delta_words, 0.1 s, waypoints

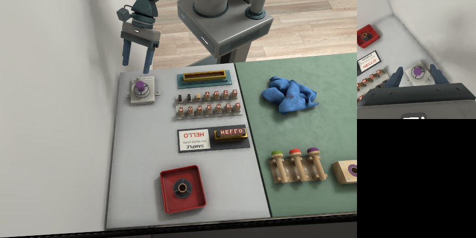R -168 510 466, -29 78 -56, -89 0 46, 70. Base. Camera 660, -5 89 46, 100 6 0

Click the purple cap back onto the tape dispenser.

done
